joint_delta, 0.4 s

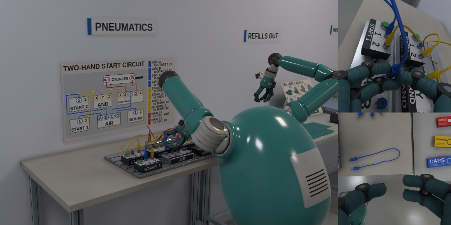R joints 89 136 -39 121 125 -86 112, 346 -418 1103, 29 0 -96, 0 -100 0, 22, tips 0 -20 130, 12 19 131, -12 18 130. L joints 145 28 -116 107 -78 104 104, 444 139 940, 24 79 -56, 93 -2 36, 0, tips 0 9 130, 12 -13 132, -12 1 128. Torso joints 393. Base. Camera -800 1150 1489, 75 -62 -24, -63 -77 2

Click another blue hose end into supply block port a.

R500500500500500500500500t500500500i500500500m500500500 L487493495499492492509500t500491495i500515491m500502498 B500500500
